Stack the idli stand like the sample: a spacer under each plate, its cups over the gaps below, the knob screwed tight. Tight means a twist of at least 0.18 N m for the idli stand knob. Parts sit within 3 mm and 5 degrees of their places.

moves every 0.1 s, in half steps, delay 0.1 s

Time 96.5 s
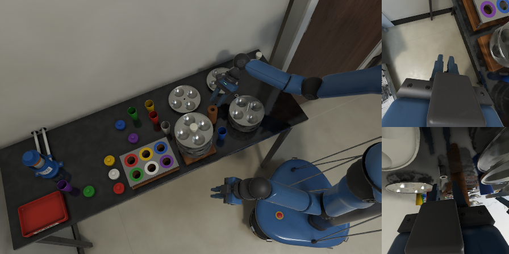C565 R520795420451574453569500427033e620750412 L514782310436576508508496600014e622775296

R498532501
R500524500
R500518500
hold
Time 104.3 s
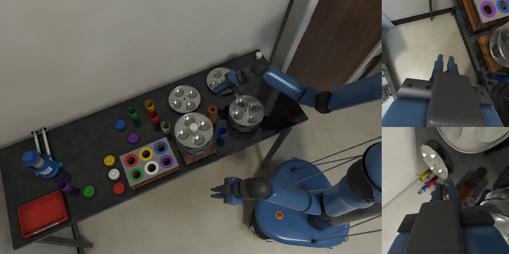C565 R518783430422562489563576481018e635763404 L514782310436576508508496600014e622775296

R452522519529482509500
R457522516526484509500
R469522512519488506500
R480518509512492504500
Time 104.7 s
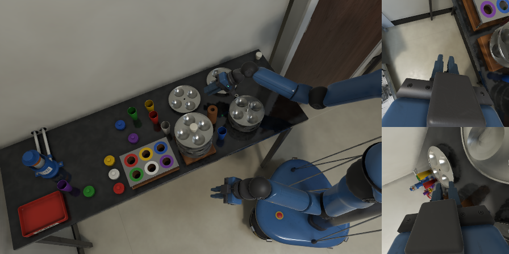C565 R508789433420559490559581505018e628758406 L514782310436576508508496600014e622775296

R489512505
R496508501
R500504500
R500500500
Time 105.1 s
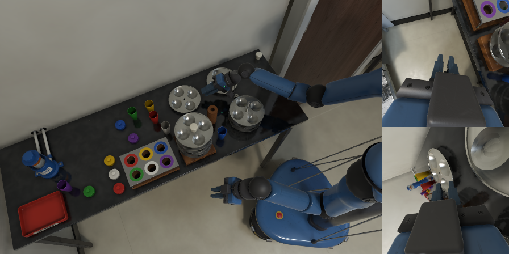C565 R507790434420559490558581506018e627757407 L514782310436576508508496600014e622775296

hold
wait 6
R499516498
R494534499
R492542499
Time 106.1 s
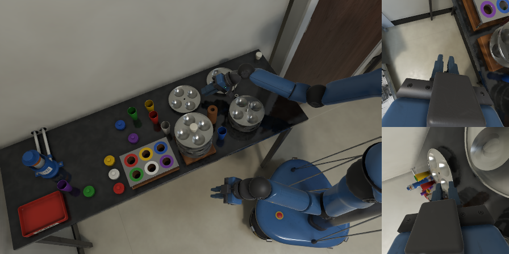C565 R507793434420559490558581506018e626757407 L514782310436576508508496600014e622775296

R486540498
R479528498
R476516497502500499500
R478506496
